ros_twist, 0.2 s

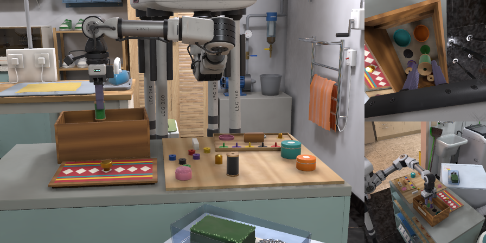R 505 -426 140, -1 1 -100, -99 12 1, 29. Base. Camera 1835 -526 390, -94 25 -23, 26 97 -2

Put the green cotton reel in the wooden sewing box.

twist: {linear: {x: -0.006, y: -0.006, z: -0.131}, angular: {x: 0.00, y: 0.00, z: 0.00}}
gripper: {position: 0.000}
cmd_vel: {linear: {x: 0.000, y: 0.000}, angular: {z: 0.00}}
